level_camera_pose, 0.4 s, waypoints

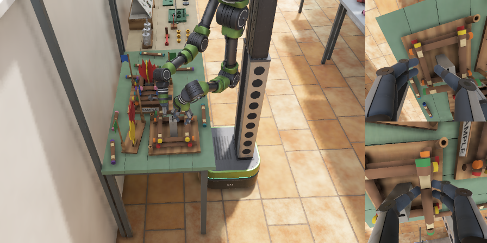R -149 1253 1341, 0 99 11, -3 -10 99, 18, tips 0 -18 144, 12 17 146, -12 17 146. L -49 1190 1205, 0 100 0, -95 0 32, 30, tips 0 25 145, 12 -23 146, -12 -23 147. Base. Camera 2203, -3 71 71, 100 4 0
R463813585500599511497490599018t500500500i500500500m500500500 L488797551500600500405500532030t500500500i500500500m500500500 B500500500

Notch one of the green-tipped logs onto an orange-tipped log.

R462816585500599510497490599003t500521491i500483493m500482493 Lm500501500
